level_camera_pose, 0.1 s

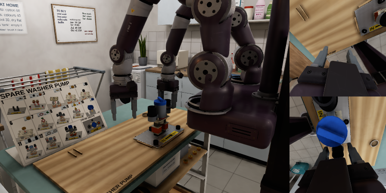R 106 331 958, 0 100 0, -78 0 63, 62. L -78 288 713, 0 100 0, 97 0 23, 63. Base. Camera 482, 0 29 96, 100 1 0
R527583490500600500422500563062 L480572428500600500597500523063 B500500500

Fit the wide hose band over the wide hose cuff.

R526575490500600500422500563062
